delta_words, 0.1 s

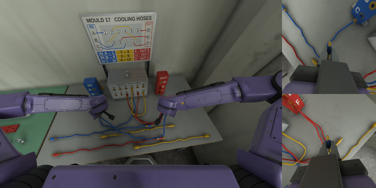R 168 532 275, 27 91 31, 85 -8 -52, 15. L -281 571 274, -38 91 16, 59 11 80, 15. Base. Head 0 52. Camera 1537, 0 79 62, 100 0 0

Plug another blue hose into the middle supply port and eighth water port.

R left 78 down 1 away 23 tipaway 2 ccw 10 tipleft 4 close 15 L left 13 down 1 away 24 tipaway 3 cw 9 tipright 2 close 15 B500500500 E501499
